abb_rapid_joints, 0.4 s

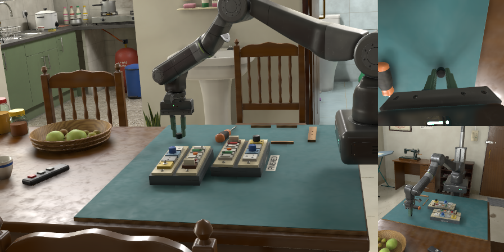R joints 21 78 41 0 61 -110, 694 -312 39, 0 0 -100, 100 -1 0, 21. Torso joints 526. Base. Camera 270 1503 573, 20 -94 -26, -98 -19 -7
MoveAbsJ [20.9,78.3,40.5,0.2,61.3,-110.4], vmax, fine, tool0;
g_MoveTo 21.2;
Set_torso [525.7];
Set_base [0.0,0.0,0.0];

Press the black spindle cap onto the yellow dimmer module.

MoveAbsJ [14.7,68.5,52.7,0.2,59.0,-104.2], vmax, fine, tool0;
g_MoveTo 0.0;
Set_base [-0.1,0.1,0.0];
